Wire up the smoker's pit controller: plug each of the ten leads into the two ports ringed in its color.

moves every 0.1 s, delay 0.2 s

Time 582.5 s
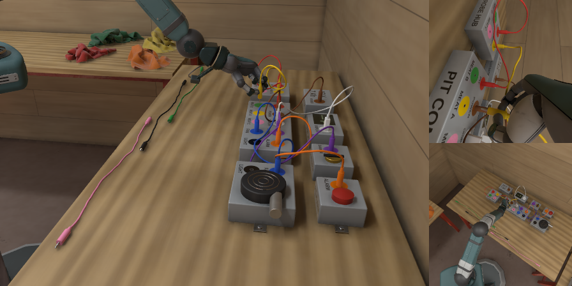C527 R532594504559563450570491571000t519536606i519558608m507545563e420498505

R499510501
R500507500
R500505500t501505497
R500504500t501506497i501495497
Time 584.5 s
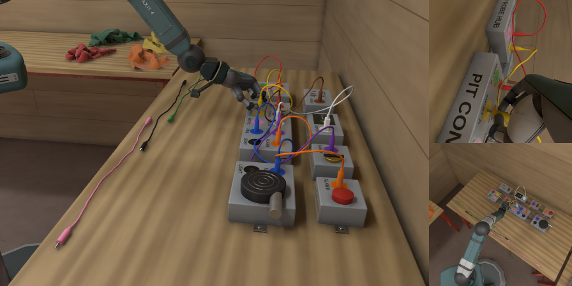C527 R532604503559562449569494573000t517536606i518558608m507545562e423505505

R499505502i501485491
R499503501i502486491
R499502500
hold
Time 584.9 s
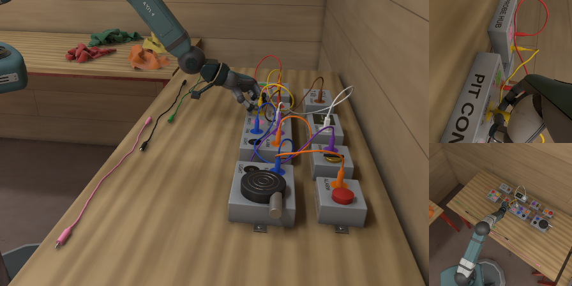C527 R532605504559563449569494573000t518537606i518558608m507545562e423506505

R499502499
hold
hold
hold
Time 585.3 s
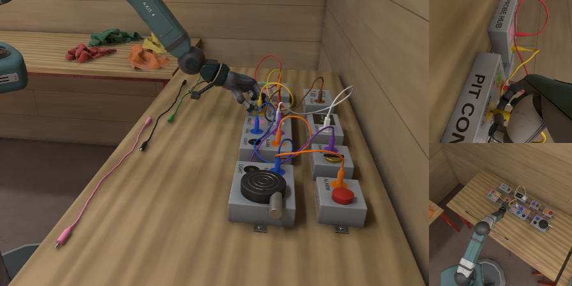C527 R532605504559562449569494573000t518537606i521558608m507545562e423506506

R499501500
hold
R499501501498499500500
R499500501496498499500
R499500500495497498500
R499501500494497497500
R499501500494497497500
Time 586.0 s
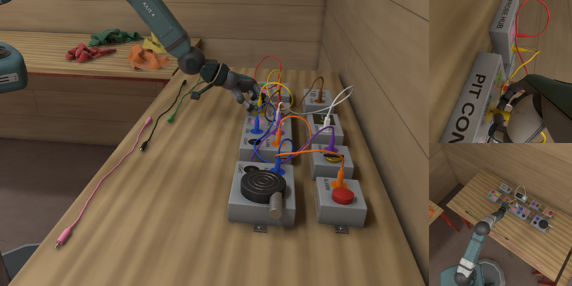C527 R532605504560561448567496574000t518537606i521558609m507545562e423506506

R499500500495497498500
R500500500496498498500
R500500499497498498500t502510494i500488492
R500500499498499499500t501504498i500496498
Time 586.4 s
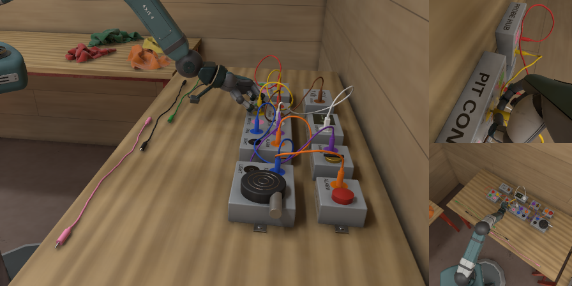C527 R532605504565554447564499577000t519537606i521558608m507545562e424506506

Rt500499500i500501500
R500500500t500497500i501503500
Rt500494502i501505500
Rt499492501i499507500m500499505
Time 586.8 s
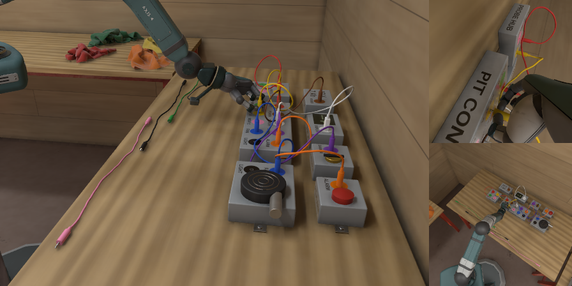C527 R532605504567551446563500578000t519536606i520558609m507545562e424507506

Rt499495500i498505499m500499506
Ri497502499m500501507
Rm500500506
R500496500m500500505
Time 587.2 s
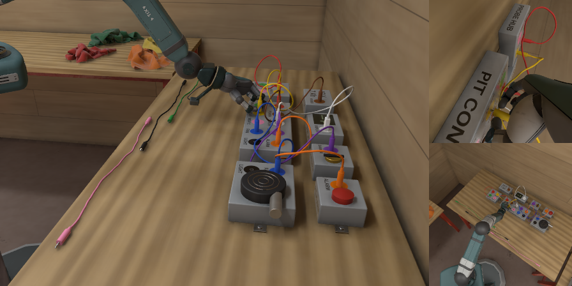C527 R532605504567551446563500578010t518529607i520565608m507544566e424507506

R500493500m500499504
hold
hold
hold
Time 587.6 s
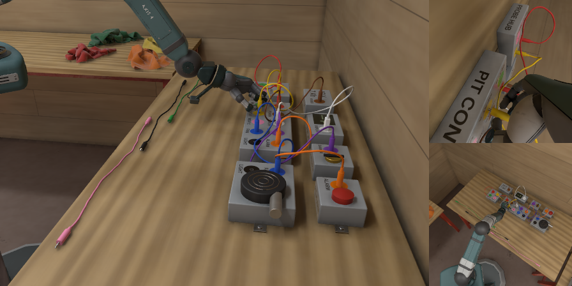C527 R532604504567551446563500578011t518529606i518565608m507544573e423506506

hold
R500496500
R501492500499499499500
R502489501498499498500
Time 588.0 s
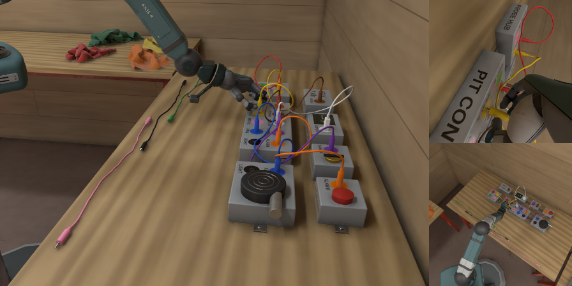C527 R532603504567551446563500578010t518529606i518565608m507543574e423506506

R502487501498499497500
R502488501498499498500
R502492500
R501497500499500499500
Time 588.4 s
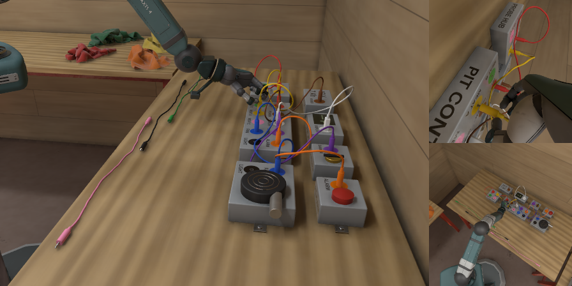C527 R533598504569548446562500579010t518529606i518565608m507543574e422504506

R500499500500500499500
hold
Rt500505500i500495500
R500500500
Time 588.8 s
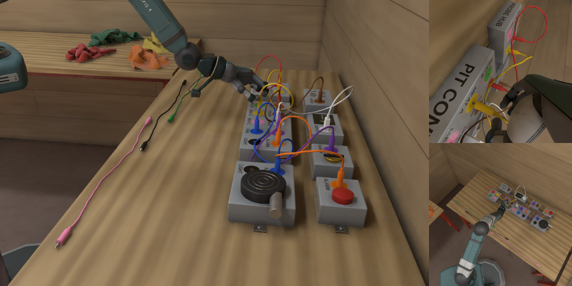C527 R533597504570547446562500579010t518529606i518565608m507543574e422503506

Ri500495500
Ri501495500
Rt500501500i501495500
Rt500502500i501495500
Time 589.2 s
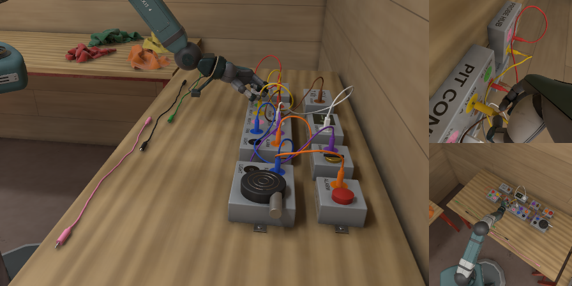C527 R533597504570547446562500579003t518533607i518560608m507543574e422503506

Rt500503500i500495500
Rt500503500i500495500
Rt500503500i501495500
Rt500499499i500499499
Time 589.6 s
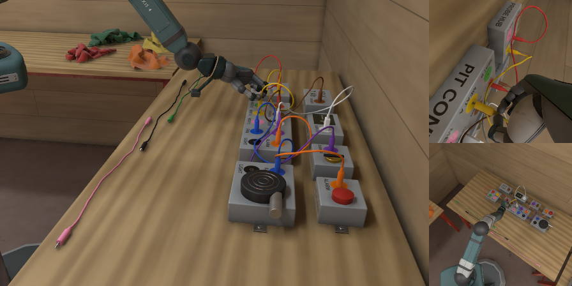C527 R533597504570547446562500579000t518536607i519554608m507543574e422503506

Rt501506496i501494496m500500499
Rt501512493i502489493m500500497
Rt502515491i503486491
R500501500t502513493i503488493m500500497
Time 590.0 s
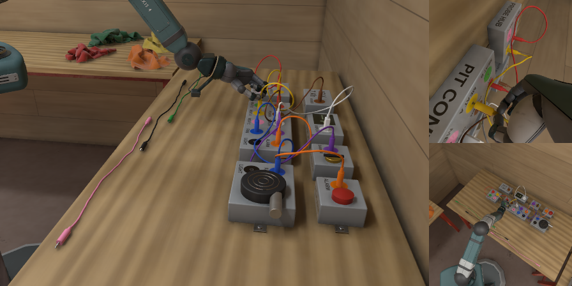C527 R533597504570547446562500579000t518536606i519552607m507543574e422503506

R499503499t501509495i502492495m500500497
R499505499t501507496i501494496m500500497
R499506499t501509496i502492495m500500497
R499507500t501510495i502491494m500500497
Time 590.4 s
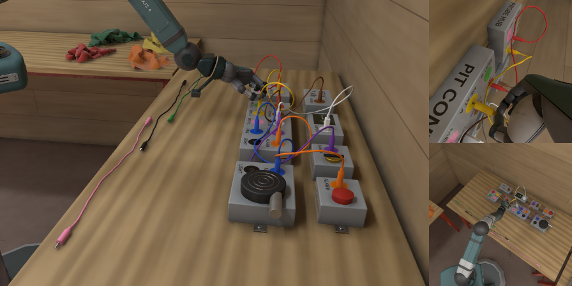C527 R533597504570547446562500579000t517536606i519552608m507544570e422503506

R499508500t502511494i502489493m500500497
R499508499t502513493i502488492m500500497
R500508499t503514492i503487491m500500497
R499509499t503515492i502486490m500501498
